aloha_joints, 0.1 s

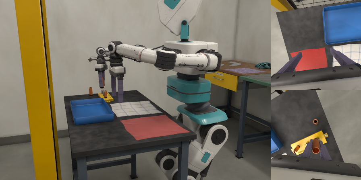R joints 83 73 -79 71 -93 93 -147, 458 -562 890, 0 0 -100, -57 -82 0, 28. L joints 96 20 -85 82 -85 97 -117, 500 73 961, 0 0 -100, 0 -100 0, 128. Torso joints 320. Base. Camera 812 1323 1313, -31 -92 -24, -95 32 -1
[1.682, 0.350, -1.490, 1.435, -1.482, 1.701, -2.046, 1.00, 1.441, 1.276, -1.380, 1.247, -1.627, 1.621, -2.571, 0.22, 0.320, 0.000, 0.000, 0.000]

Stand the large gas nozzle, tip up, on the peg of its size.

[1.682, 0.351, -1.490, 1.437, -1.483, 1.701, -2.045, 1.00, 1.428, 1.298, -1.381, 1.245, -1.628, 1.608, -2.594, 0.00, 0.320, 0.000, 0.000, 0.000]
